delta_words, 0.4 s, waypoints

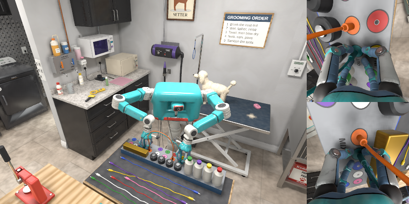R -68 949 1030, -14 97 -21, -94 -20 -28, 29, tips 0 -21 123, 21 0 123, 0 21 123, -20 0 123. L 187 946 898, -26 93 -26, -15 22 96, 28, tips 0 21 123, 22 0 123, 0 -21 123, -20 0 123. Base. Camera 1923, 0 48 88, 100 1 0

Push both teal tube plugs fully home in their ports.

R up 7 tipnear 2 close 1t500500500i500500500m500500500r500500500 L left 1 up 7 near 1 tipnear 1 tipright 1 close 1t500499500i499500500m500501500r499500501 B500500500
